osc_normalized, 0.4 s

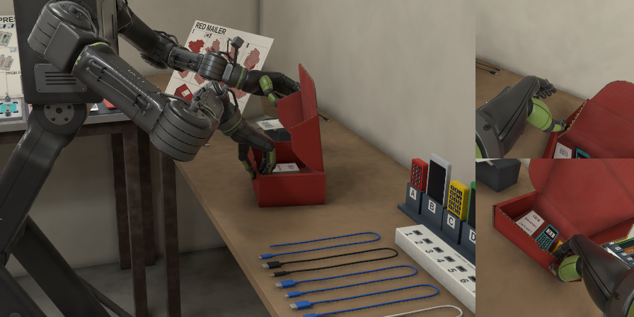R 424 -49 853, 0 1 -100, 98 22 0, 0, tips 16 42 122, 19 54 124, 5 53 124, -13 51 121, -28 53 109. L 527 161 968, 63 -58 -52, -71 -70 -8, 65, tips 14 -9 125, 21 -89 126, 4 -90 126, -12 -90 122, -27 -90 109. Base. Camera 356 -1595 1471, 2 94 -35, 100 -2 -1

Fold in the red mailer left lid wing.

[0.000, 0.000, 0.000, 0.000, 0.000, 0.000, 1.00, 0.000, 0.000, 0.000, 0.000, 0.000, 0.000, 0.000, 0.000, 0.000, 0.000, 0.000, 0.000, 0.000, 0.000, 0.000, 0.028, -0.195, 0.002, 0.035, 0.008, -0.367, -0.22, -0.002, 0.043, -0.002, 0.000, 0.011, -0.004, 0.003, 0.025, 0.001, 0.000, 0.030, 0.000, -0.005, 0.017, 0.003, 0.000, 0.000, 0.000]
